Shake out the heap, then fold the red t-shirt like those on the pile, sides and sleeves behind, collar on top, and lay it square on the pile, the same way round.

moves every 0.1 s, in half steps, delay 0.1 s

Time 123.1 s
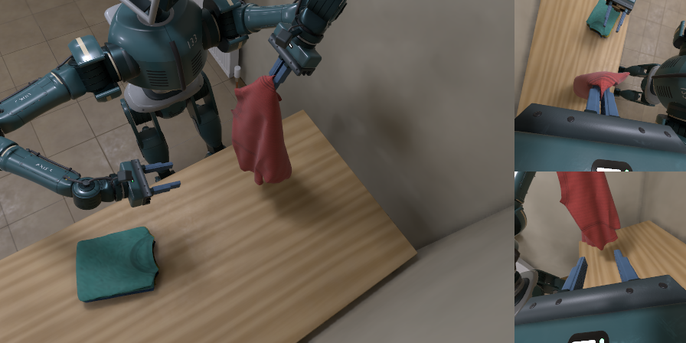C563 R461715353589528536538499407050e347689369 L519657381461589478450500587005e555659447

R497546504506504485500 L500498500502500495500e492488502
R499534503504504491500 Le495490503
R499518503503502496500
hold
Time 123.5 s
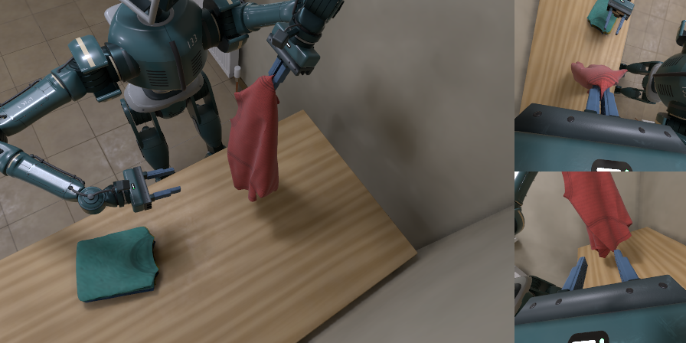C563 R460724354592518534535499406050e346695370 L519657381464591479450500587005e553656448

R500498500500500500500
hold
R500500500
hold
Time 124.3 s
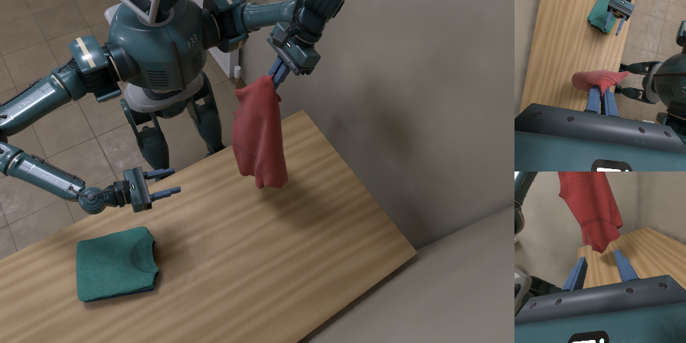C563 R460724354592517534534499406050e346696370 L519657381464591479450500587005e553656448

hold
hold
hold
hold
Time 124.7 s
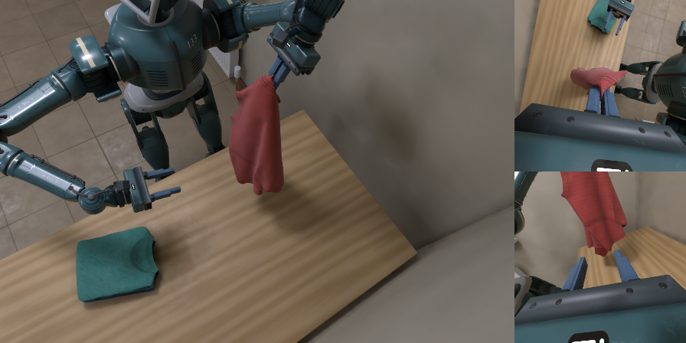C563 R460724354592517534534499406050e346696370 L519657381464591479450500587005e553656448

hold
hold
hold
hold
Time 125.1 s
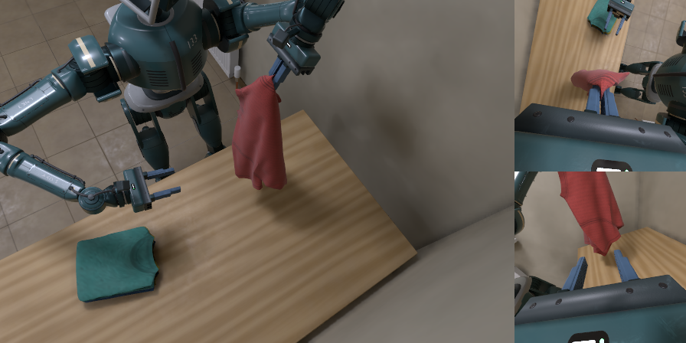C563 R460724354592517534534499406050e346696370 L519657381464591479450500587005e553656448

hold
hold
hold
hold
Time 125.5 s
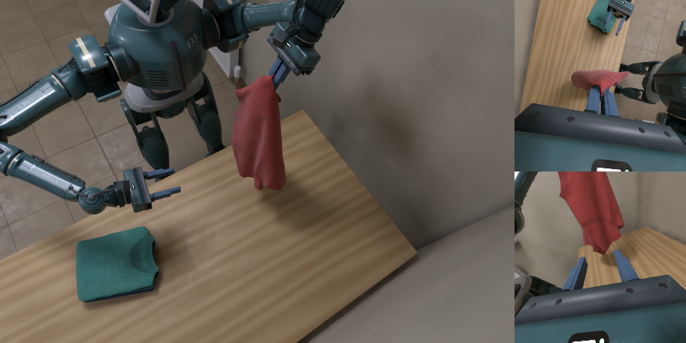C563 R460724354592517534534499406050e346696370 L519657381464591479450500587005e553656448

hold
hold
hold
hold
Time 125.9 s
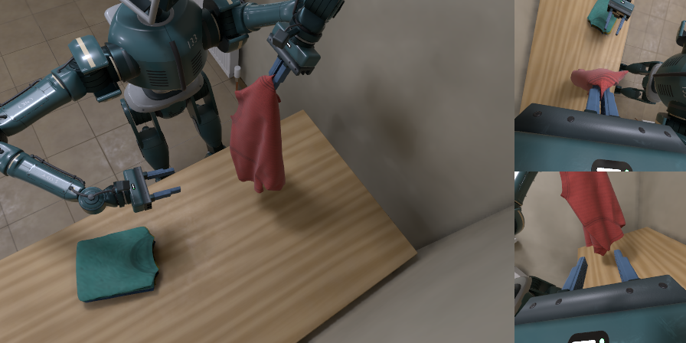C563 R460724354592517534534499406050e346696370 L519657381464591479450500587005e553656448

hold
hold
hold
hold
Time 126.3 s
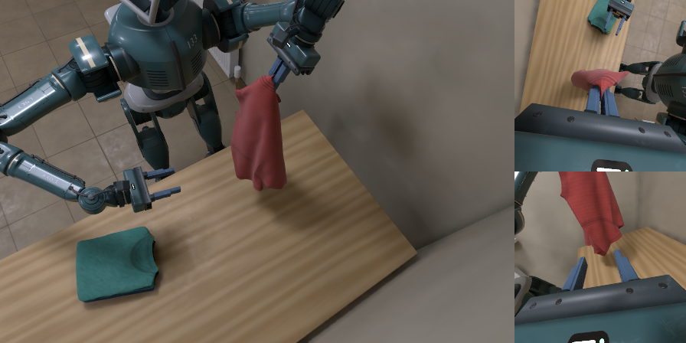C563 R460724354592517534534499406050e346696370 L519657381464591479450500587005e553656448

hold
hold
hold
hold
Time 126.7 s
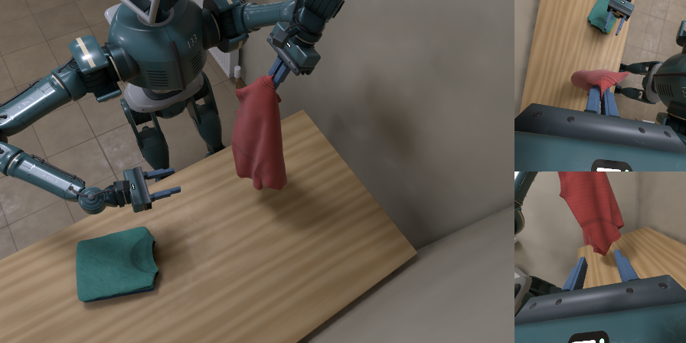C563 R460724354592517534534499406050e346696370 L519657381464591479450500587005e553656448

hold
hold
hold
hold
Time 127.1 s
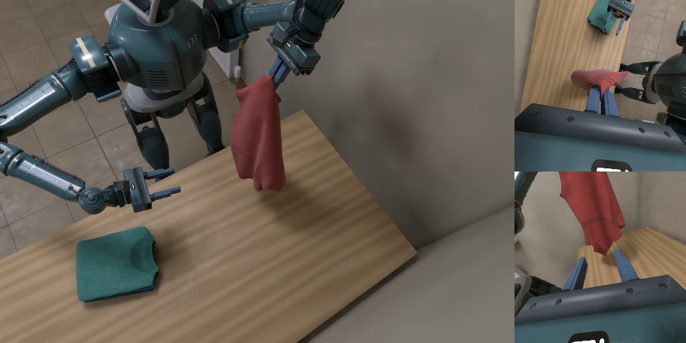C563 R460724354592517534534499406050e346696370 L519657381464591479450500587005e553656448

hold
hold
hold
hold
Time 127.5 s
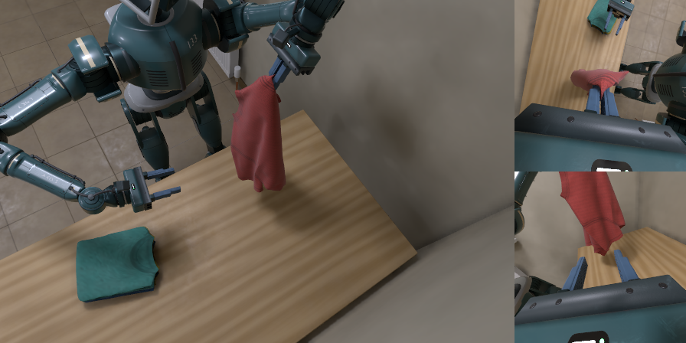C563 R460724354592517534534499406050e346696370 L519657381464591479450500587005e553656448

hold
hold
hold
hold
